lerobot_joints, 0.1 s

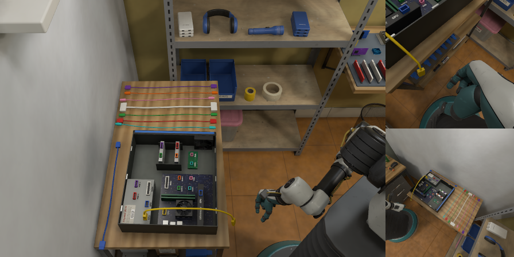R joints -52 10 137 -15 -80 131, 138 -316 69, 43 22 -88, -34 -86 -38, 16, tips 15 25 125, 15 68 126, 6 43 74, -10 40 66, -21 39 59. Torso joints 445. Base. Camera 614 -118 1215, -37 -46 -81, -78 62 0
{"j1.pos": -51.6, "j2.pos": 9.8, "j3.pos": 136.7, "j4.pos": -15.2, "j5.pos": -79.9, "j6.pos": 130.9, "grip.pos": 17, "thumb_x.pos": 15.4, "thumb_y.pos": 24.7, "thumb_z.pos": 124.6, "index_x.pos": 15.4, "index_y.pos": 68.5, "index_z.pos": 125.7, "middle_x.pos": 6.4, "middle_y.pos": 43.5, "middle_z.pos": 74.3, "ring_x.pos": -10.1, "ring_y.pos": 40.3, "ring_z.pos": 65.9, "little_x.pos": -21.1, "little_y.pos": 39.1, "little_z.pos": 59.5, "t1.pos": 445.5, "forward.pos": 0.0, "left.pos": 0.0, "turn_left.pos": 0.0}

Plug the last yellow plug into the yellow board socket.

{"j1.pos": -51.0, "j2.pos": 10.1, "j3.pos": 136.4, "j4.pos": -15.1, "j5.pos": -80.7, "j6.pos": 131.9, "grip.pos": 17, "thumb_x.pos": 15.6, "thumb_y.pos": 24.3, "thumb_z.pos": 124.6, "index_x.pos": 15.3, "index_y.pos": 68.7, "index_z.pos": 125.6, "middle_x.pos": 6.0, "middle_y.pos": 43.5, "middle_z.pos": 73.8, "ring_x.pos": -10.3, "ring_y.pos": 40.3, "ring_z.pos": 65.3, "little_x.pos": -21.0, "little_y.pos": 39.5, "little_z.pos": 59.2, "t1.pos": 445.5, "forward.pos": 0.0, "left.pos": 0.0, "turn_left.pos": 0.0}
